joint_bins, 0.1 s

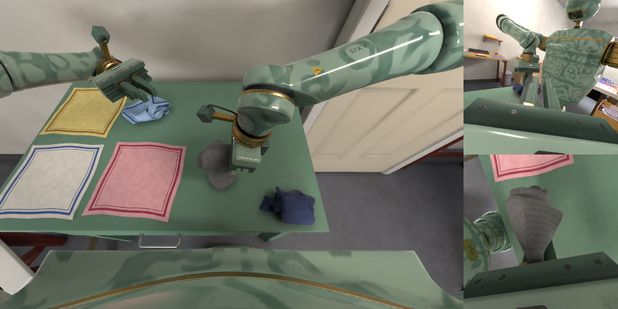R joints 109 21 -107 124 -113 72 -4, 351 -4 921, 0 22 -97, 100 -4 -1, 10. L joints 100 38 -123 65 -114 -139 115, 458 183 1040, -63 -77 12, -77 64 1, 12. Torso joints 284. Base. Head 0 60. Camera 155 0 1302, 50 0 -87, 0 -100 0

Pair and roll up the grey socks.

125 127 126 122 127 126 124 15 128 128 128 128 128 128 128 28 128 128 128 128 128 128
